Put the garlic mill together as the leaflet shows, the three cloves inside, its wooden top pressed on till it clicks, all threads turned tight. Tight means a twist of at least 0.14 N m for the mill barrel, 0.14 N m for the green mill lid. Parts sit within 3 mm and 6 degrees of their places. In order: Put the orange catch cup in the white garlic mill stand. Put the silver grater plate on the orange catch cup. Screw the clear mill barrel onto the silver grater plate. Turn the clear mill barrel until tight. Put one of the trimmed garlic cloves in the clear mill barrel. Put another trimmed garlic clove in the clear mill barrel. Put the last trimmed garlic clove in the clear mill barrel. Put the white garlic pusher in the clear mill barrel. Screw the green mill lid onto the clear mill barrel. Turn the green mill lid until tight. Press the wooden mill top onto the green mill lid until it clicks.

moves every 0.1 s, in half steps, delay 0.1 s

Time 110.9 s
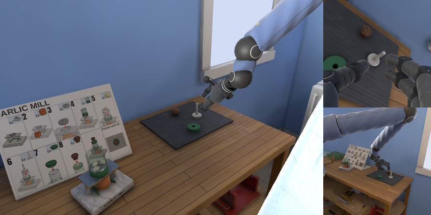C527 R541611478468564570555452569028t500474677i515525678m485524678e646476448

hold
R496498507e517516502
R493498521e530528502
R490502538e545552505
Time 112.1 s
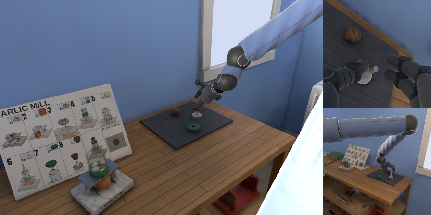C527 R535623499468564570555453569028t500474677i515525678m485524678e651495451

R498510501
hold
R499498498
hold
hold
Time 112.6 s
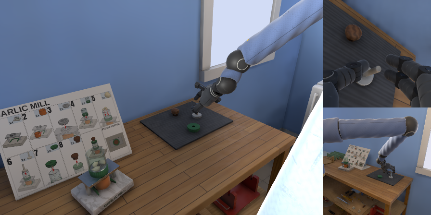C527 R535624500467564570555453569028t500474677i515525678m485524678e651496452

R498496499t500502500i500499500m500499500
Rt500506498i500496499m500496499
R497496497t500506500i500495500m500495500
Rt500505500m500495500
Rt500503501i500496501m500496501
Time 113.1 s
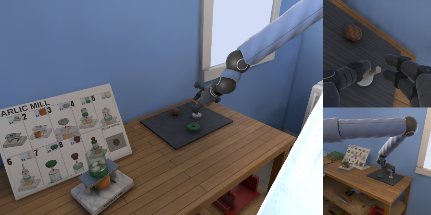C527 R535624500467564570555453569018t500479676i515521678m485520678e651496452

Rt500504500i500496500m500495500
Rt500505500i500495500m500495500
Rt500505500i500495500m500494500
Rt500505500i500495500m500495500
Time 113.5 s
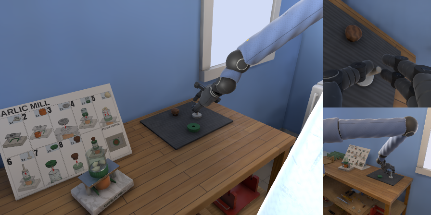C527 R535624500467564570555453569010t500484677i515516678m485515678e651496452

Rt500505500i500495500m500495500
Rt500500499i500495500m500499500
Rt500499499i500495500
Rt500502499i500499500m500497499
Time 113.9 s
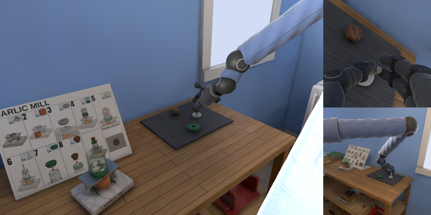C527 R535624500467564570555453569004t500485677i515510678m485514679e651496452

Rt500508498i500498499m500494498
Rt500512496i500495497m500491496
Rt500513495i500493497m500489496
R499492498i500494497m500488495
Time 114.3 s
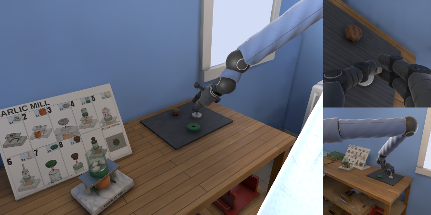C527 R535624500467564570555453569000t500488676i515507677m485514679e651496452

R499486498m500487495
R499476498
R497472497
R497474497
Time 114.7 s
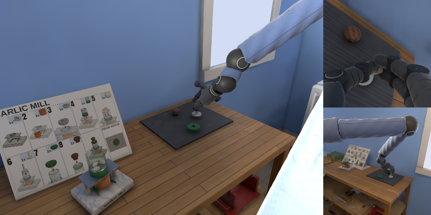C527 R535621500467563570555453569000t500489676i515504675m485514679e652494451

R499482496
hold
hold
hold
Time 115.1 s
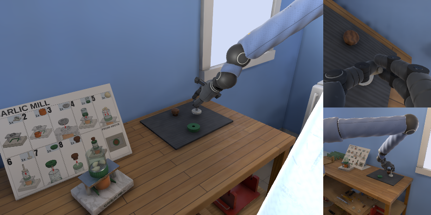C527 R535619500467564570555453569000t500489676i515503675m485514679e652493451

R497490497
R495482491
R490470480499496498500
R482458465499494498500e495470495
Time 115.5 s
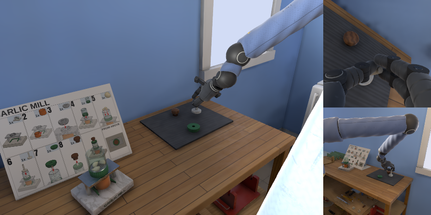C527 R534616498467564569554453569000t500489676i515503675m485514679e653491450

R466444443498490499500
R453438417497486497500
R445436403497484497500
R441438398497484497500
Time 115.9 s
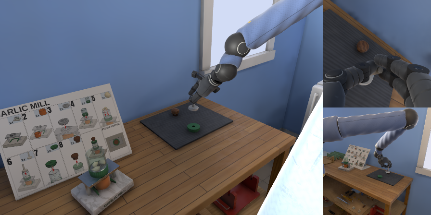C527 R527606486462565566548453574000t500489676i515503675m485514679e648482449

R441444396497482497500e451454495
R441448396497482497500e448452493
R440454394497482497500e445458494
R440456394498482499500e440462493
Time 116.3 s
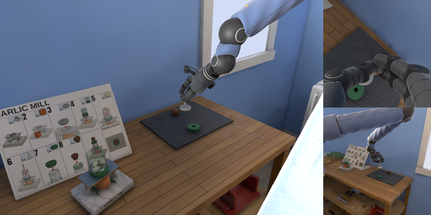C527 R514595464455567559537453580000t500489676i515503675m485514679e636471448

R440462394498480499500
R438464392499480498500
R440468392499480498500e431470490
R437470391500480500500e426470487
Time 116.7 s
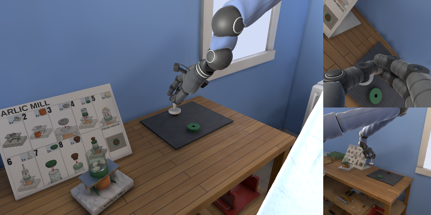C527 R500587439448568551524454586000t500489676i515503675m485514679e620463446

R439472390500480500500
R439474390500482500500
R439480388501480502500e418482481
R437482389501480502500
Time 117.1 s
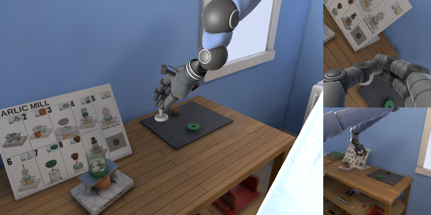C527 R489582419442568545513454588000t500489676i515503675m485514679e600456441

R439486388501480502500t500509496m500486494
R439490388503480503500
R439496390503480503500e410504474
R440500394503482503500e412504472
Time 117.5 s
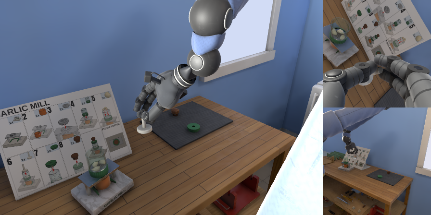C527 R474581393434566536500452588000t500489676i515503675m485513679e579454434

R448500406501484504500e427512476
R458502420501486504500e441516481
R470502442501490504500
R481502460501492502500
